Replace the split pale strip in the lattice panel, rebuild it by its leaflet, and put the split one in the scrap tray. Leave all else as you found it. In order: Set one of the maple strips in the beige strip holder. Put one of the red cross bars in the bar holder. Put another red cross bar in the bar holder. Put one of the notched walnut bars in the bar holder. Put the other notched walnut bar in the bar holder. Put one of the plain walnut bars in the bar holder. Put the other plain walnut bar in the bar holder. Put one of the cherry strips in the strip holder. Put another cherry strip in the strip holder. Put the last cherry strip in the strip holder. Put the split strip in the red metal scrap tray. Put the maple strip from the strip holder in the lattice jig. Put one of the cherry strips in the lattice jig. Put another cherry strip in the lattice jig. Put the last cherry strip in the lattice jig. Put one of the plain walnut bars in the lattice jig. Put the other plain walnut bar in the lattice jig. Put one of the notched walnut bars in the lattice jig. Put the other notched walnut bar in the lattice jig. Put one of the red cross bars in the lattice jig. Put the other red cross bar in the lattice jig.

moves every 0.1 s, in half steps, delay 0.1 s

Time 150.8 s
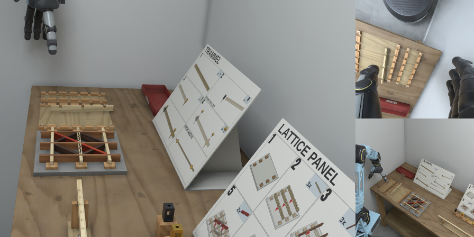C522 R400592622500600500449500586152t500408676i530590678m500590678r470590678e340452554

hold
R507502495500502500500
R518508489500504500500
R535514478500506500500
R549520467500508500500
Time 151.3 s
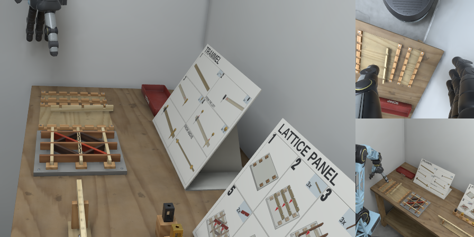C522 R403594620500600500451500587152t500408676i530590678m500590678r470590678e341452554

R558524459500510500500
R560528459500512500500
R553522464500510500500
R538516475500506498500
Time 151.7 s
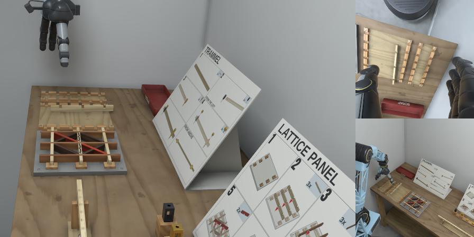C522 R415599612499600500458500591152t500408676i530590678m500590678r470590678e349454553

R522508486500504498500
hold
hold
hold
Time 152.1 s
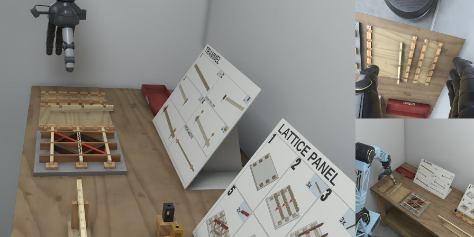C522 R419600610500600500460500592152t500408676i530590678m500590678r470590678e353455553

Ri500501500r500501500
Ri500507497r500507497
R500500498i500517491r500517491
Ri500523487r500523487
Ri500522487r500522487
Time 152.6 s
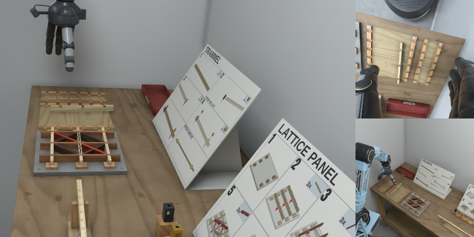C522 R419600609500600500460500592152t500408676i530601673m500590678r470601673e353455553

Ri500519487r500519487
Ri500512491r500512491
hold
hold
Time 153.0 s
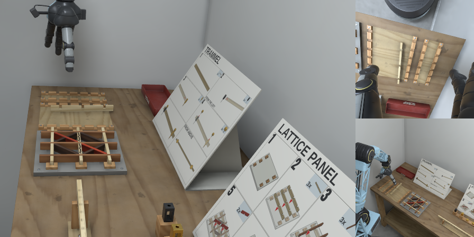C522 R419600609500600500460500592152t500407676i530623659m500590678r470623659e353455553

R504504497t500502500m500498500
R507506495500502500500t500506500m500495500
R509508494t500509500m500492500
R509508494t500510500m500490500
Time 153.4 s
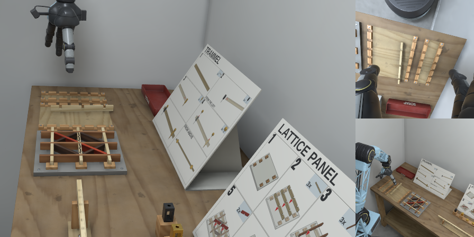C522 R420601609500600500460500592152t500410676i530625657m500588678r470625657e354456553

R509508494500502500500t500510499m500490499
R509508494t500509499m500490499
R507508495500502500500t500507500m500490500
R507508495t500506500m500490500
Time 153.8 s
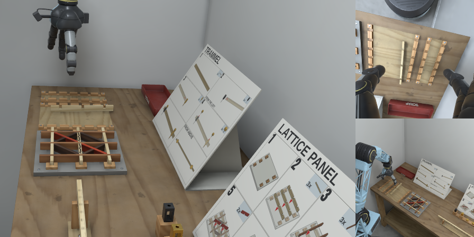C522 R422603608500600500461500592129t500422676i530625657m500574678r470625657e356456553

R509508494t500506500m500489500
R511508492500502500500t500507500m500488500
R509508492t500508500m500488500
R509508494500502498500t500508499m500489500
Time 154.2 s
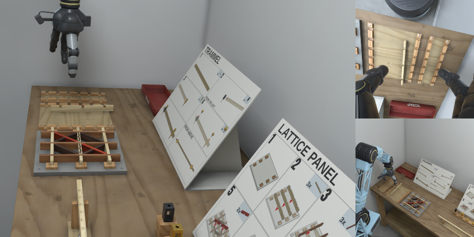C522 R424605606499600500462500593109t500429676i530625657m500561678r470625657e358457553

R509508494t500508500m500489500
R509508494500502500500t500509500m500489495
R509508494t500509500m500488489
R509508494500502500500t500510500m500489485
